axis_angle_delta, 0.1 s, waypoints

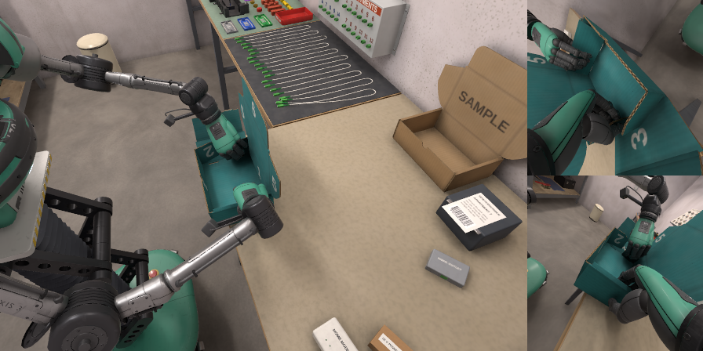R 484 -96 35, 1 16 -99, 0 99 16, 14, tips 16 40 120, 21 68 125, 4 69 124, -12 68 121, -27 69 110. L 507 127 30, 39 26 -88, -7 96 25, 0, tips 17 -38 123, 21 -50 124, 3 -49 122, -11 -50 119, -28 -50 109. Base. Camera 419 -531 693, 17 62 -76, 95 -30 -4

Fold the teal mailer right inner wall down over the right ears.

right position: 0.1 -0.9 -1.0; rotation: 0.61 0.65 -0.46 1.2; gripper: 0.0; thumb: 0.3 2.2 -1.0; index: 0.0 -1.9 -0.7; middle: 0.0 -0.9 -0.4; ring: 0.0 -0.5 -0.2; little: 0.0 0.0 0.0
left position: -0.1 0.4 -1.6; rotation: 0.39 0.92 0.03 1.4; gripper: 0.0; thumb: 0.3 -3.7 -2.1; index: -0.3 1.9 -1.0; middle: 0.2 0.6 -0.3; ring: 0.0 0.0 0.0; little: 0.0 0.0 0.0
base: 0.0 0.0 0.0
